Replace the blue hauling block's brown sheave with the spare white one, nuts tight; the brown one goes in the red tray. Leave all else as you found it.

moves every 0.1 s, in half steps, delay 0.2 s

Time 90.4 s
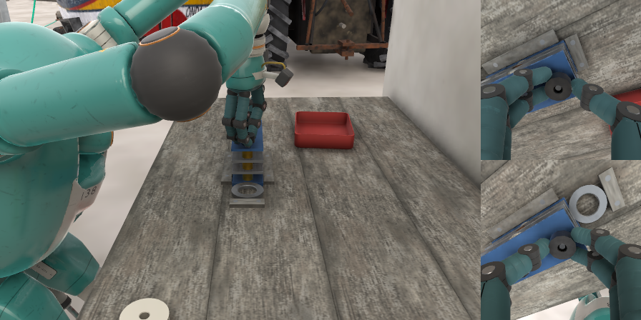C524 R499568432500600504452503412020t500481645i512519646m488517646e481522359 L502566463500600497548503588020t500519645i512482647m488481647e476497534

R501500498502614504500t500497500i500504500m500503500 L501500498498614496500t500503500i500497500m500496500
R500500500500618503500i500502500 L501500498498618496500
R500500500499616504500e493480499 L501502498498616496500i500498500e510522503
R501500498500616506500t500499500m500502500 L500500500498616496500t500502500
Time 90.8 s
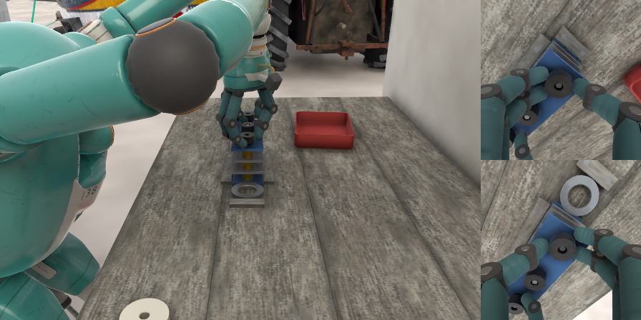C524 R500568432500600504408502460027t500478645i512523646m488521646e479519358 L502566462500600496592502540026t500522645i512479647m488478647e478502535

R500498497500618506500t500499500e490476497 L498498499500616494500
R498498499500616506500t500499500 L500500497500616494500
R498500499499616504500t500499500i500501500 L498502499498618496500t500501500
R498502499499616504500t500504500i500497500m500497500e492480501 L500502500498618496500t500496500i500505500m500504500e507520504
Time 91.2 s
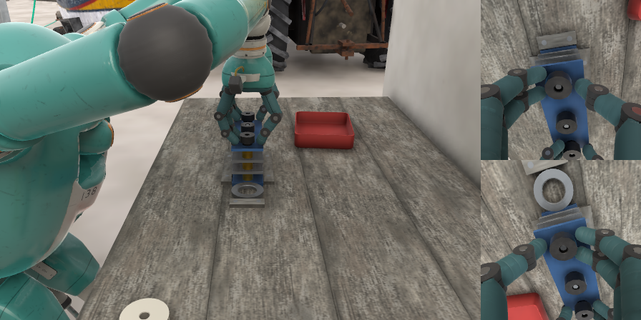C524 R500567431500600504410499544029t500476645i512523646m488522646e477514358 L502566462500600497590498457030t500524645i512477647m488477647e480506535

R499500502499616504500t500505500 L500498500498616496500i500506500m500505500
R499498502500610506500t500505500i500496500m500496500 L498498499500608494500t500495500i500506500m500505500
R498500499500574503500t500504500i500496500m500496500e493484499 L498500499500572497500t500496500m500505500
R500500497500532500500t500500499i500496501m500496501 L500500497498532499500t500497499i500504498m500503499
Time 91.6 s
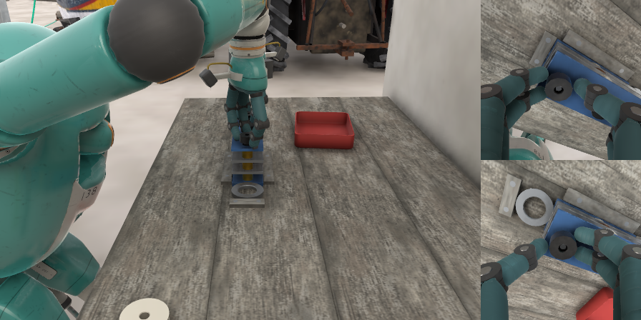C524 R499568431500600503474497597024t500480645i512521646m488520646e476510358 L502566462500600496526497403023t500521645i512481647m488480647e482511536

R498500499500508500500t500501499i500501500m500501500 L500500497500510500500t500491496i500508496m500507497
Rt500507498i500497499m500496499 L500500500500502500500t500488495i500511496m500510496
Rt500514496i500492497m500492497 Lm500510496
Rt500516494i500489496m500488496 Lt500488495i500511496m500512496
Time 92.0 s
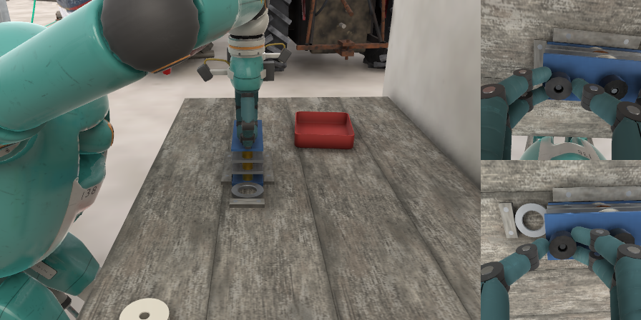C524 R499568431500600503498497600021t500480645i512519646m488519647e475509358 L502566462500600497502497400018t500518644i512483646m488482646e483511536

R502500501500492500500m500488495 L501500498500492500500t500487495i500511496
R503500500501450498500t500515494i500488496m500486495 L501500498502450501500
R503498500501406496500e507518498 L503498500500406503500i500512496m500512496e491480498
R503498500501386496500 L502498501499384504500t500487495
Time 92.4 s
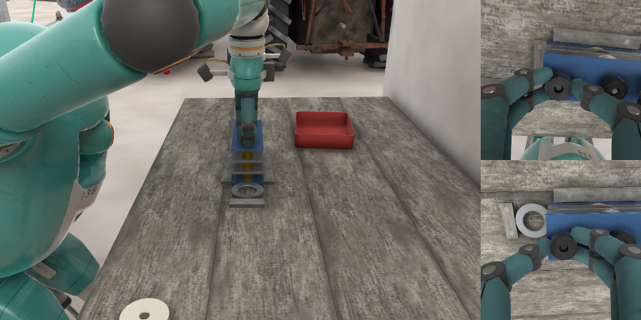C524 R499568431500600503492497600018t500483645i512518646m488518646e476510358 L502567462500600497508497400017t500517644i512484646m488482646e483511535

R503498500500380494500e507516501 L502498501500380506500
R503500500500380494500 L502500501502380504500
R502500501500380494500 L499500502502380504500e488474495
R502498501501380496500 L499500502502380504500
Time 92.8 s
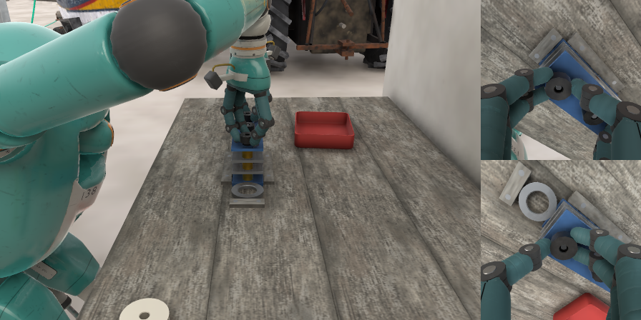C524 R500568431500600503420498560018t500483645i512518646m488519646e478514358 L502566462500600496580498440017t500517644i512484646m488482646e480507535

R502498501501380496500e507518501 L499500502500380506500
R500500500500380494500 L497500500500378506500
R499498502500380494500e506514502 L497500500500378506500
R499498502501380496500 L498500499500380506500
